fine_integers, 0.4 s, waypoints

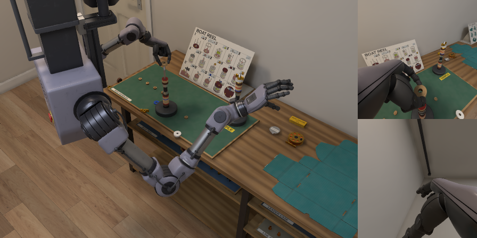R 684 -318 495, 92 -36 -18, 16 -9 98, 96, tips 15 -12 123, 26 105 124, 5 106 125, -16 106 122, -40 102 103. L 504 338 318, -1 -49 -87, -99 -12 8, 14, tips 16 -26 125, 22 -66 125, 5 -45 65, -12 -42 57, -28 -40 52. Base. Camera -134 -1170 1369, 32 68 -66, 90 -44 -1
68445,-31810,49524,15322,10223,8748,9600,1503,-1206,12306,2592,10545,12443,500,10635,12531,-1610,10621,12173,-3973,10204,10317,50448,33765,31779,20454,-17836,4562,1422,1554,-2595,12461,2214,-6580,12526,500,-4454,6451,-1170,-4244,5749,-2771,-4008,5172,0,0,0

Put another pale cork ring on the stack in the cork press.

68439,-31798,49513,15323,10225,8751,9600,1499,-1201,12307,2592,10539,12445,500,10631,12533,-1610,10615,12175,-3972,10200,10320,50422,33805,30995,20450,-17834,4549,48,1712,-3364,12314,2109,-5927,12343,500,-4432,6434,-1181,-4228,5682,-2746,-3998,5136,-4,-15,0
